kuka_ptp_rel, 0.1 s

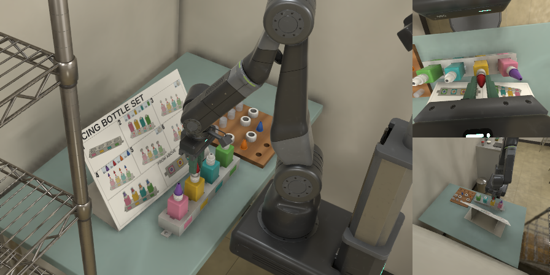R joints -19 19 123 0 38 21, 339 29 153, 0 0 -100, 2 100 0, 19. Torso joints 487. Base. Camera -210 1024 1242, 35 -67 -65, -86 -51 6

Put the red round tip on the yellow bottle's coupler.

PTP_REL {A1 0.18, A2 0.43, A3 0.13, A4 0.00, A5 -0.56, A6 -0.18}
GRIP(0.1)
